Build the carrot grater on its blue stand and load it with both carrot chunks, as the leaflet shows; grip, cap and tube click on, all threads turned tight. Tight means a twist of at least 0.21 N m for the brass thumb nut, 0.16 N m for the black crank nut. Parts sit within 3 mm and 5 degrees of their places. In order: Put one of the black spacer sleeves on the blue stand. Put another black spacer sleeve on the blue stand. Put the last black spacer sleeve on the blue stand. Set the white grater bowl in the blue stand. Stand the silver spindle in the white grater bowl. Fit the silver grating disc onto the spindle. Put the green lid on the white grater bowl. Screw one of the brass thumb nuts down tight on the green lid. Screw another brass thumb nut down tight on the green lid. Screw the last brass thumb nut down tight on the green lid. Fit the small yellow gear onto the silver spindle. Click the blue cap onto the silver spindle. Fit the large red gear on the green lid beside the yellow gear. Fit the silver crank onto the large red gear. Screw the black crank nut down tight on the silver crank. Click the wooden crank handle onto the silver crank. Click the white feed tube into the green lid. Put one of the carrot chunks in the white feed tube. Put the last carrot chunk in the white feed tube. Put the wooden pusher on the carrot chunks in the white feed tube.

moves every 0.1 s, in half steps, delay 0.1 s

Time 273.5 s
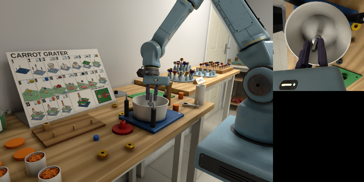C516 R516562430492594467404501527020e572452440

hold
hold
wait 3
R499474509
R499450519
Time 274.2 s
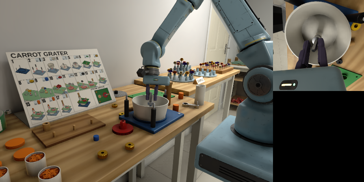C516 R516562430492594467404502527020e573451439

R499444523500502500500
R494454530500506500500
R480476554500516500500
R464494579503528499517e493520529
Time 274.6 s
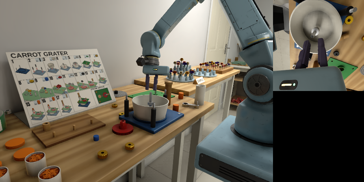C516 R515551437491594468405501530020e577448437

R450508599503536499500
R444512612503542499500
R442514615503544499500
R443516613503544499500
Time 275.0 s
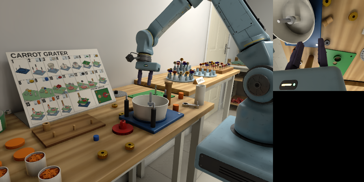C516 R505552459484595473417502555037e571456446

R443518616504544501500
R443520616506544499500
R441520617504544498500e452564540
R443522613503542499500e452572540
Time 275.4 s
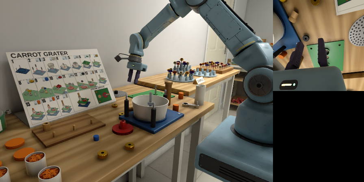C516 R493556484477596481439501579037e561468454

R444526615503544499500e448580535
R446530606504542498500e445590531
R452532593504536498500
R459534583503530499500
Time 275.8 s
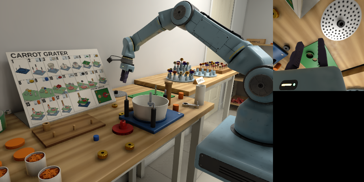C516 R482562508475596490467501594037e550487461

R463536569503526499500
R472540549503520499500
R483536529502512501500
R494522513
